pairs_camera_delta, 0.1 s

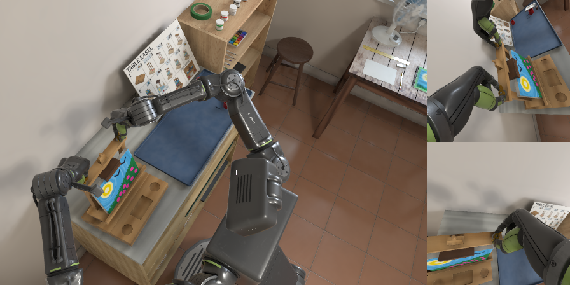R -322 -23 1084, -27 67 69, -57 -69 44, 3, tips 12 33 124, 16 57 126, 6 44 66, -9 40 58, -21 40 53. L -401 118 983, -22 51 83, -13 83 -55, 3, tips 15 -34 124, 16 -59 125, 7 -44 66, -10 -40 58, -21 -40 53. Base. Camera 1276, 10 -53 -84

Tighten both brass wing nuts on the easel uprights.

R: position x=+0 y=+1 z=-1 rotation rx=-5.6 ry=+14.1 rz=+21.9 grip=-3 thumb thumb_x=+5 thumb_y=+12 thumb_z=-3 index index_x=+2 index_y=-13 index_z=-4 middle middle_x=+0 middle_y=+0 middle_z=-3 ring ring_x=+0 ring_y=+1 ring_z=-1 little little_x=+0 little_y=+1 little_z=-2 | L: position x=+0 y=+0 z=+0 rotation rx=-1.6 ry=+11.3 rz=+23.0 grip=-3 thumb thumb_x=+0 thumb_y=-6 thumb_z=-2 index index_x=+1 index_y=+8 index_z=-3 middle middle_x=+0 middle_y=+0 middle_z=-3 ring ring_x=+0 ring_y=-1 ring_z=-2 little little_x=+0 little_y=+0 little_z=-1 | base forward=+0 left=+0 turn_left=+0.0
